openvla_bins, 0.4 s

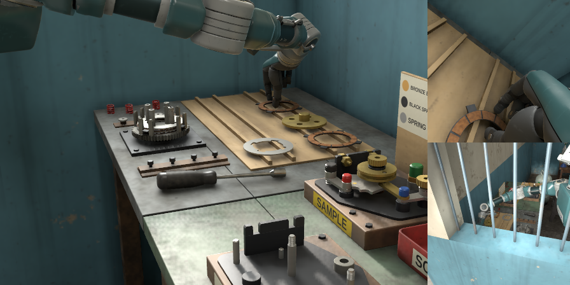R 146 -107 1496, 0 89 45, -27 -43 86, 11, tips 15 28 124, 15 65 125, 6 43 74, -10 40 66, -21 39 60. Base. Camera 411, -3 -94 -33

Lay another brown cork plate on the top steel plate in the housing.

128 128 128 128 128 128 8 128 133 128 128 124 128 128 128 128 128 128 128 128 128 128 128 128 128
